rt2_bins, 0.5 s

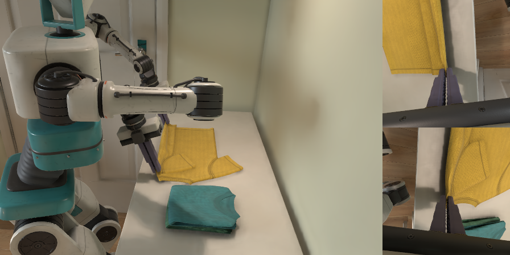R 295 -73 39, 33 -13 -94, 87 -34 35, 4. L 421 255 39, 32 -13 -94, -88 33 -35, 4. Base. Camera 88 -909 630, 32 83 -45, 94 -34 5

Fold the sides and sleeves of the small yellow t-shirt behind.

0 123 130 122 128 129 128 255 123 130 122 129 129 128 243 128 128 128
